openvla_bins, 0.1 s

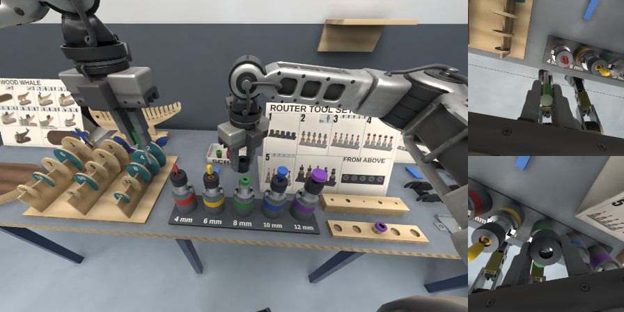R 22 17 414, -1 75 66, 81 -38 44, 39. L -187 -35 307, 0 75 66, 100 4 -4, 15. Base. Camera 463, 0 -75 -66

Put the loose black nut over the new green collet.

129 129 124 128 117 118 68 128 128 128 128 128 128 0 128 128 128
